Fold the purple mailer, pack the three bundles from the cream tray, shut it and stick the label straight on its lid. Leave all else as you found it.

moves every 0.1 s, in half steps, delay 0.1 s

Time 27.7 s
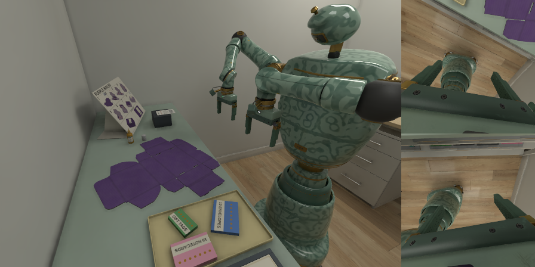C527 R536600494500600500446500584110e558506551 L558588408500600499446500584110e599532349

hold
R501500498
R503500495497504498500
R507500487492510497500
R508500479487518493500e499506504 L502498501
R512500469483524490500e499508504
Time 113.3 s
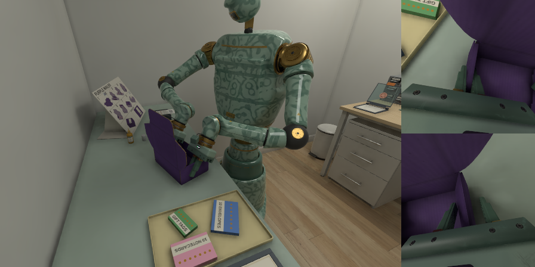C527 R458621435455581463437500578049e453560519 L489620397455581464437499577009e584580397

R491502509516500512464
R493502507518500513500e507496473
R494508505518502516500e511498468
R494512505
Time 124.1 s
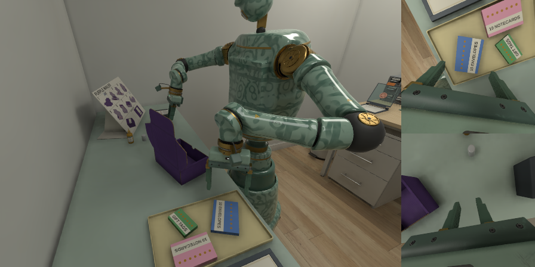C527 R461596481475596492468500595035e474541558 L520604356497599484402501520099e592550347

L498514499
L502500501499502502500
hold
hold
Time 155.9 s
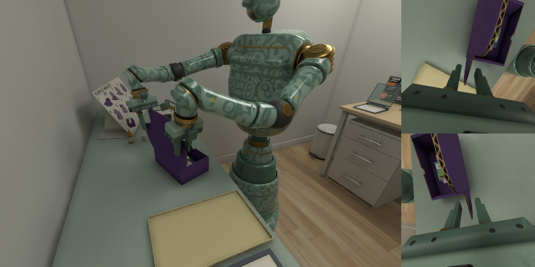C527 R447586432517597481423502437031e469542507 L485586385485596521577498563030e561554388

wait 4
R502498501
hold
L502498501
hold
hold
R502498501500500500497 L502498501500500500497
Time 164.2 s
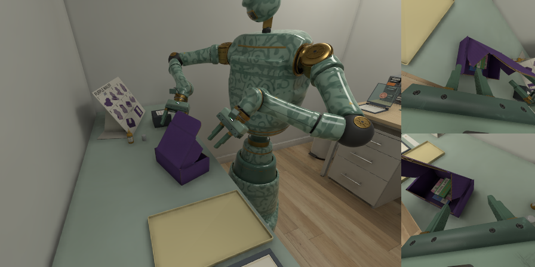C527 R465595452476567429403489523085e464531556 L512588403434575500447453571030e611560370

R483498490523456499500 L501480496547494499500
R486496495516472499500e502402422 L501486496532494501500
R485498497512480501500e509434435 L501490498524494500500
R484500496510482503500e501480468 L500490500523496499500
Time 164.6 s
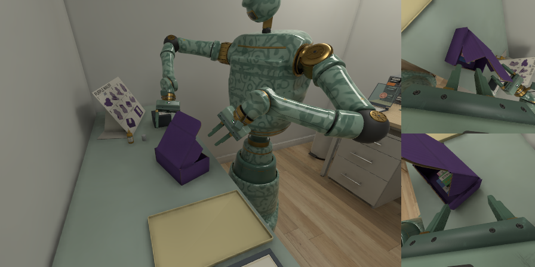C527 R462596450500578437401490487085e462508541 L512584402435572524442433547030e616556368

R489500495510482503500e496522499 L500490500521496498500
R495504497513476499500e492546511 L500492500524496497500
R489508492520462500500 L497484500540492499500
R486516485526450499500 L496478499556486498500
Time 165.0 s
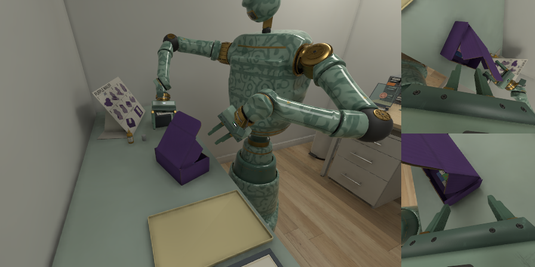C527 R459596449509583445405491471085e462510539 L512582402435568534440427532030e618555368

R500532473524452497500e499556433 L496474499562484495500
R512546467517464497500e504556429 L494474498564484497500
R511534478508482499500 L493474500563484498500
L489474505561486497500
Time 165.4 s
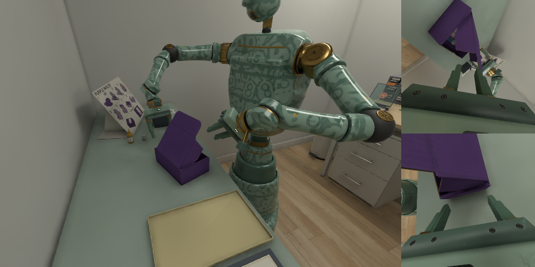C527 R458603444526590465420500440085e461522526 L511577402432550554436424490030e621557369

L477480515556488498500
L466488523546488498500
L477496515526494499500
L494498505507498500500
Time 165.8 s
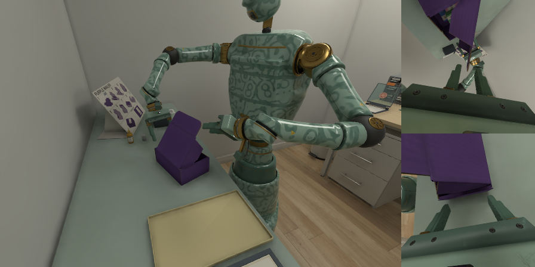C527 R459604443527590467421500438085e462524524 L506572405427526563437438454030e618563372

hold
L502500501
R502502497 L498502503
R512514487 L484506518
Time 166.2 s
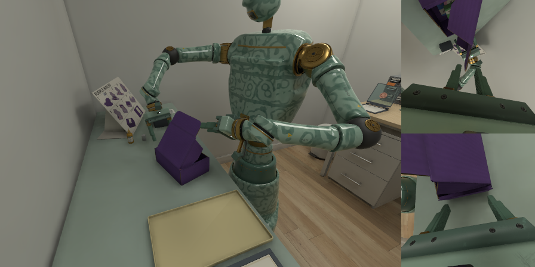C527 R459604443526590467421500438085e462524524 L505572405426524563438439451030e618564373

R521526478 L472510532
R516526482 L469510532
R506520492 L474508523
R504510498 L486504512
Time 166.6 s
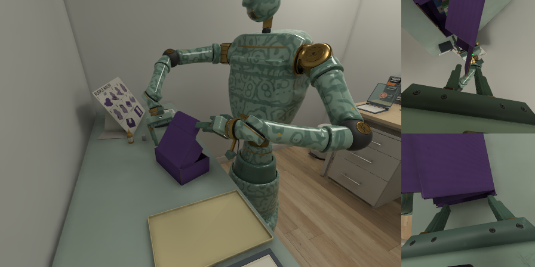C527 R462609439527590467421500438085e463526520 L500574410427524563438439451030e613567374

R502506501
hold
hold
hold
hold
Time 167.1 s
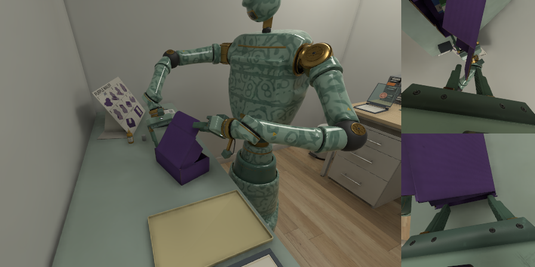C527 R462610439527590466421500438085e463527520 L498575412426524563438439451030e611567375

hold
hold
hold
L501500498500500500469
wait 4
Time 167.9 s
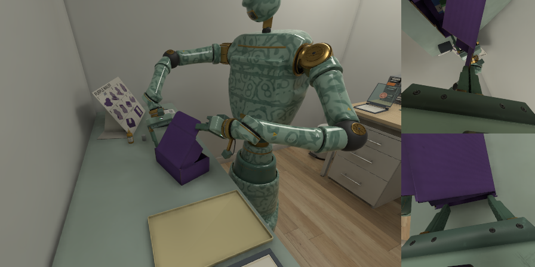C527 R462610439527590466421500438085e463527520 L498575412426524563438439451002e611567375

hold
L503504502490500510500
L509512509474500533500
L513518512461500548500
L513522512457502553500
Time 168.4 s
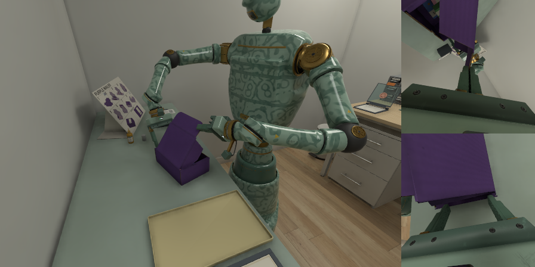C527 R462610439527590466421500438085e463527520 L499576413423520560449424460002e614570377

L510524510456502555500
L507524510456502555500
L506524509456500555500
L504526508456500555500
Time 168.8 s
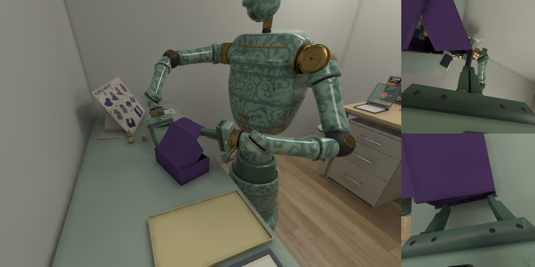C527 R462610439527590466421500439085e463527520 L502582414418505556486402489002e619583390

L499524504457500553500
L496522502458500551500
L493518500462498546500
R500506503502500501500 L493514500468498541500
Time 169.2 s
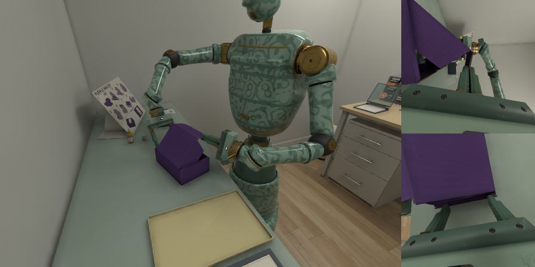C527 R462610439527590466421500438085e463527520 L502587415419490558526406520002e617593405

L494506501486498520500
L498492503512498487500
R502506501 L501484506528498464500
L502482504535500454500
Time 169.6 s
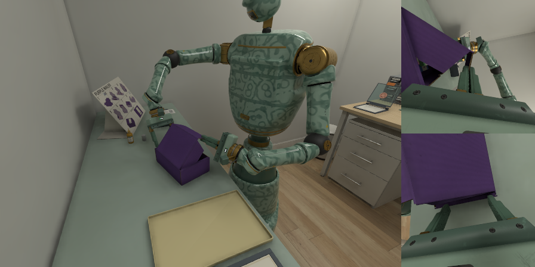C527 R462610439526591467421500438084e463527520 L502587415419489557529407523002e614595409

L502486504530500465500
L500492503513502485500
L499498502502502497500
hold
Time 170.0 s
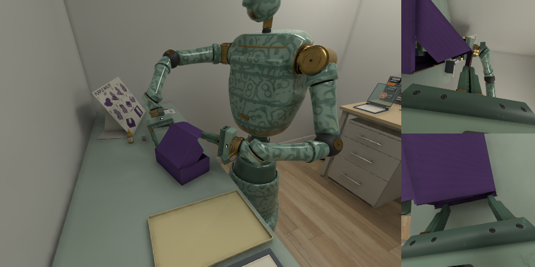C527 R462610439526591467421500438084e463527520 L502585415417497555508401506002e619591401

hold
L497490500513502482523
R500500503 L503482495526502467500
R492476511 L534484473521500474500
R485452521 L563490457509500487500
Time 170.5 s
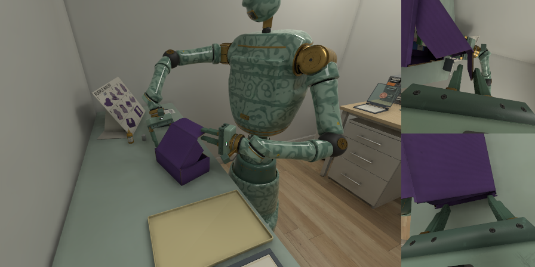C527 R462610439526591467421500438085e463527520 L502583415417502556495400496025e620587395

R491460516 L548492471503502495500
hold
hold
hold
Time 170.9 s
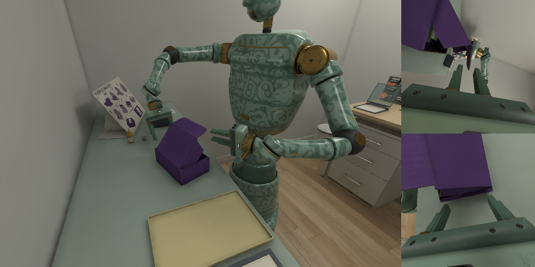C527 R460603442526591467421500438085e462523524 L511581409417505556488401491025e628582391

R505458511506502509500e501450506 L474514474481510489475
R505416521512502518500 L446532444461520475500
R504402522515502520500 L435536429453522469500
R508406520515502520500e510424510 L436538427452520468500
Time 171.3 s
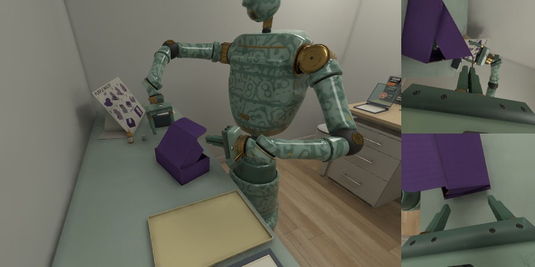C527 R461594444519594470421497439085e462514525 L505585403423520561480402507000e618577384

R517410507515502523500e517430493 L438536429453520469500
R527418487515502523500 L436538435458518472500
R540444458515500520500 L430546450471512479500
R551470433514500518500 L427556472482506487500
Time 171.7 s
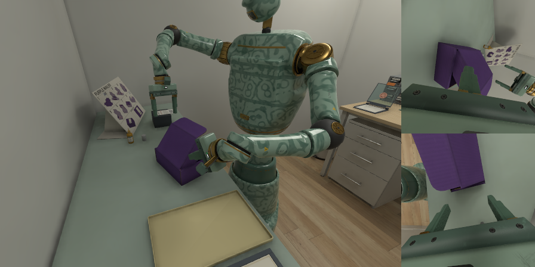C527 R464575445503598481421490440085e466497523 L490594387441556558464417543000e592565376

R555486424513500517500 L426560504
R556498425510500514500e551488398 L432560533496500499500
R556520429504500508500e547504411 L444552561
R549538439500500503500 L459540574
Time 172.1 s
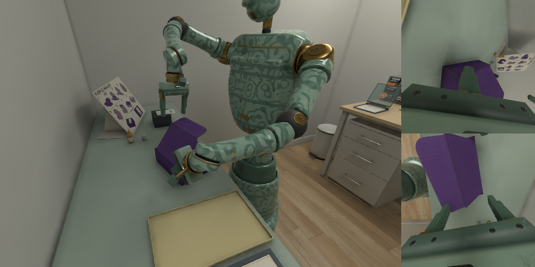C527 R476571429490599491422487439085e476491501 L474606386447564556461423550000e569561385

R530528465 L477524553
R511510488
hold
R502498501500500500500
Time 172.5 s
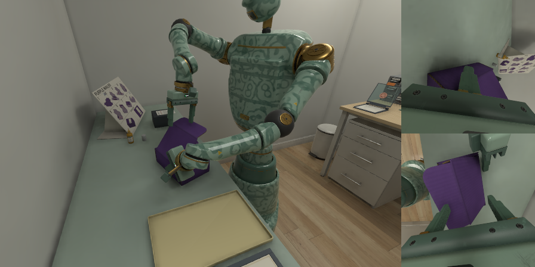C527 R482577420489599492422486439085e481494491 L468612397446564555461423551000e565564391

hold
hold
R504510505 L507498505
R507522507 L514498508
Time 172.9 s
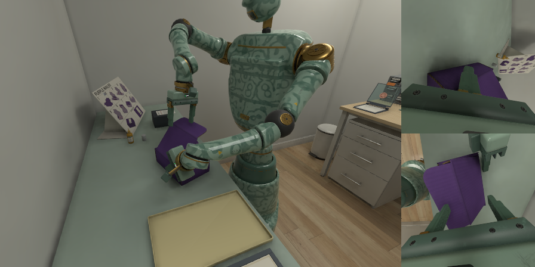C527 R482576420489599492422486439085e481494491 L468612397446564555461423551000e565564391

R507528507 L513500507
R507530505
R507536505
R507538507
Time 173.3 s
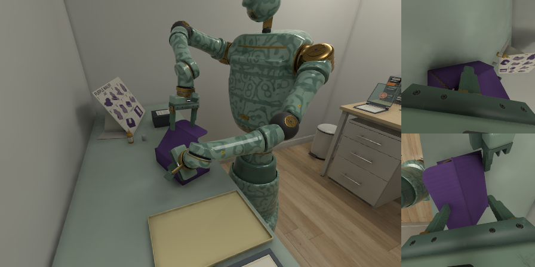C527 R484582421489599492422486439085e480497491 L470612398446564555461423551000e569566390

R505538503
R498536499
R493532495
R492532494
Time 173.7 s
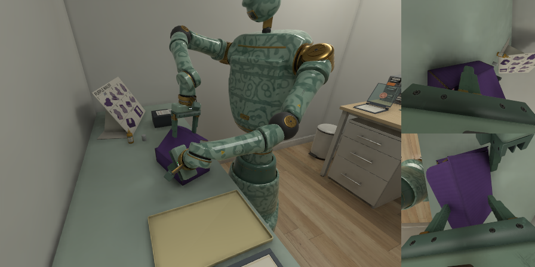C527 R485590422490599492422487439085e480502489 L470612398446564555461423551000e569566390

R489528492
R487526491
R492524494
R498524499e496522499
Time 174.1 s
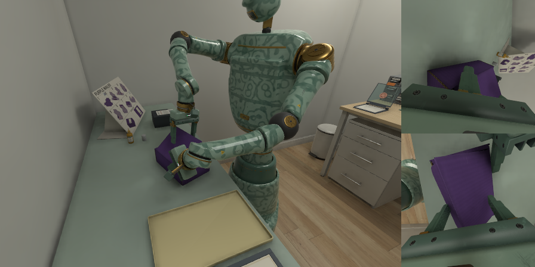C527 R483597421490599492422487439085e479507487 L470612398446564555461423551000e568566390

R502528501500500500500e494526501
R502532504503502495500
R502532504505502493500
R505532503506500492500
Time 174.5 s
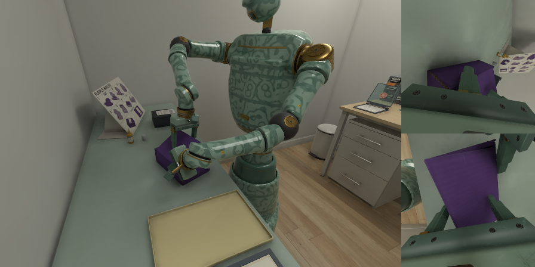C527 R484603421492600494421490439085e478513487 L470612398446564555461423551000e569566389

R508520506509500491500
R513516509508500489500
R515516510507500490500
R515518510
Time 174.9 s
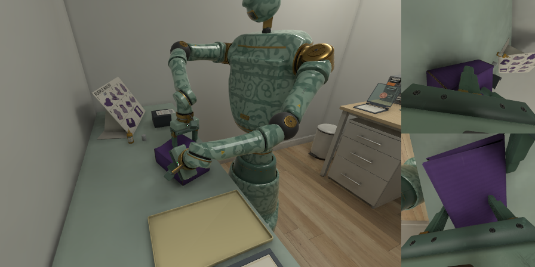C527 R485606422498600498421497439086e479517486 L470612398446564555461423551000e569566390

R512522511
R510524510 L500498500
R505518506
hold
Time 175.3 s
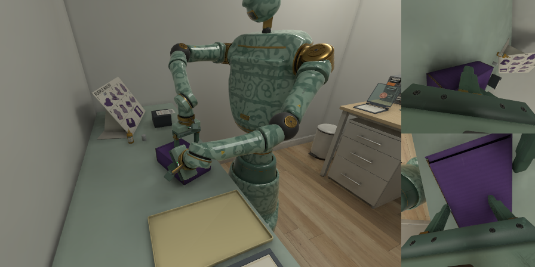C527 R487609424499600499421499439085e478518486 L470612398446564555461423551000e569566389

hold
hold
R498474506500500500500 L507474473
R490438510 L515448449
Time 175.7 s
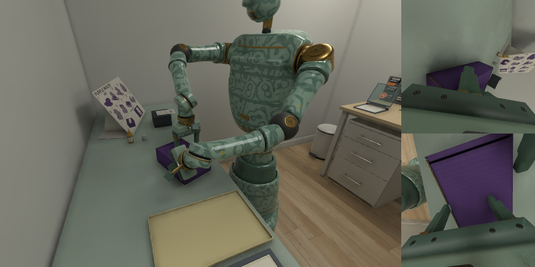C527 R487610424500600499421500439085e478519486 L470612398446564555461423551000e569566390

R473424517499500502500 L532436449
R463434525e483454534 L548438461
R473462517 L556438466
R491488506 L553442471
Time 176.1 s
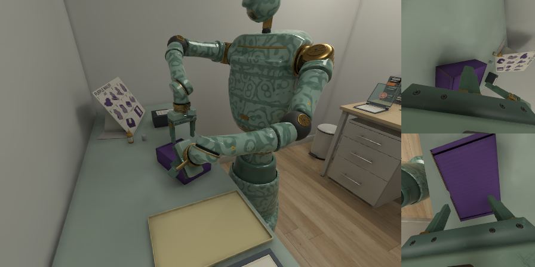C527 R482596428499600498421498439085e475509493 L477600387446564554461424551000e576562381

L533466482
hold
R499500502 L500498503
hold
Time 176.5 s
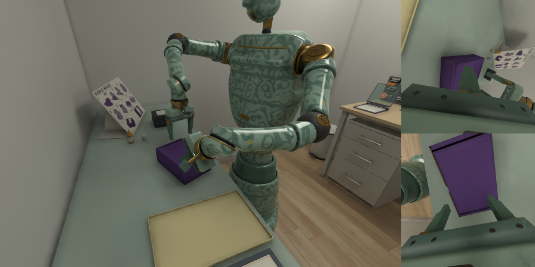C527 R481594428499600499421499439085e474508494 L484592383446564554461423551000e583560376

R500500507499500502460 L502498504497504500540
R495500545491500509460 L506498516484526506540
R489502588482502512460 L508498530469548509540
R489502608478502514479e456480613 L509496536460556511513
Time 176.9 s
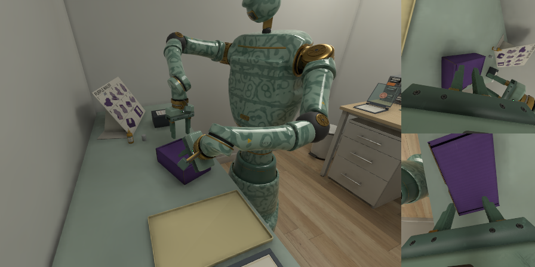C527 R480595432496600496421494439046e472506498 L485592384450566556467426558034e582560376

R494502609479500512500e455508628 L510496534460558511500
R493502603479500512500e463528634 L511498530460558511500
R490504603480500515500e475546642 L509500529460558511500
R491502605480500515500e489552652 L509498531460558511500
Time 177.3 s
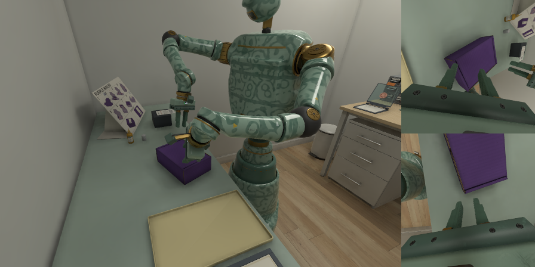C527 R477595456486597479422476442025e463506526 L487592392467579551505447585047e576556378

R491502605478502514500e509562662 L509496529460558511500
R491502605478502514500e534562665 L507496527463558510500
R489500601481500513500e560558666 L507496527463556510500
R493500569486500510500 L507494527460556511500
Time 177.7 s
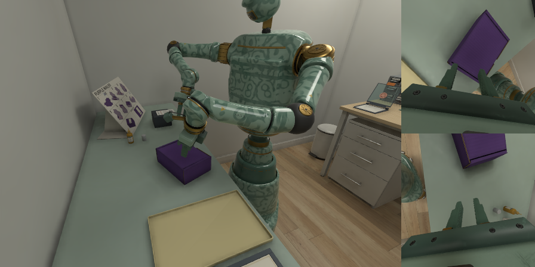C527 R475596479475589463425458449025e465519562 L489591398480591537548476584047e572554379

R496502529 L507496525463554510500
L503500512478532506500
L499500502493510503500
R500500500
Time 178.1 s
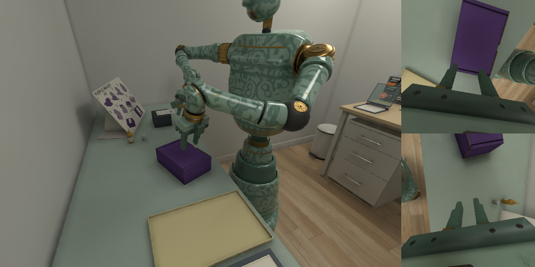C527 R474596488471586457427451452025e473524577 L490591403483596520576500565047e569553380

L502498501
hold
hold
hold
R500500500
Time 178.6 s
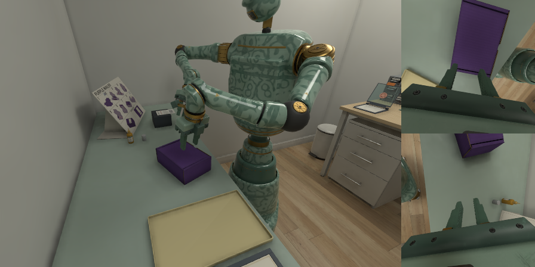C527 R474596488471586458427452452025e473524577 L490591403483597520576500564047e569553380

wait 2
R500500500
R500502500 L502500501
Re497492493 L502502501e501496506
Re497484490 Le502490511
Re498482489 Le505486513
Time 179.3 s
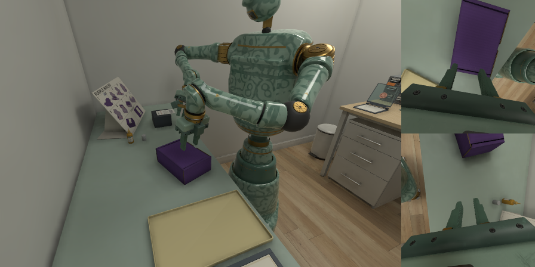C527 R474596488471586458427452452025e472523576 L490591403483597520576500565047e570553381

Re498480489 Le504482515
Re499478487 Le504480518
Re498476486 Le504478518
Re498476486 Le504476518
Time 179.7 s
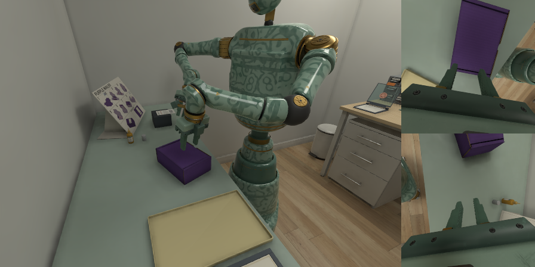C527 R474596488471586458427452452025e472519574 L490591403483597520576500564047e571549384

Re499478487 L503500500500500500500e504476518
R502498501e499480487 Le504478515
Re500484490 L502498501e502482511
R502498501e500488493 Le501486508
